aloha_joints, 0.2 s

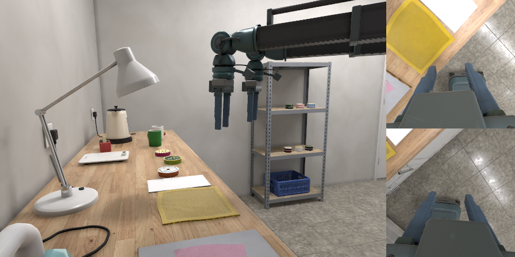R joints -11 142 178 0 -87 9, 768 -29 1127, 4 0 -100, 4 -100 0, 49. L joints 1 141 190 0 -87 1, 794 181 1127, 4 0 -100, 4 -100 0, 49. Torso joints 877. Camera 475 858 1228, 53 -84 -15, -85 -53 -2
[0.015, 0.141, 0.190, 0.000, -1.527, 0.025, 0.61, -0.198, 0.142, 0.178, -0.008, -1.527, 0.161, 0.61, 0.877]

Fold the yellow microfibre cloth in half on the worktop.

[0.045, 0.130, 0.179, -0.012, -1.423, 0.084, 0.29, -0.244, 0.142, 0.177, -0.018, -1.423, 0.121, 0.29, 0.876]
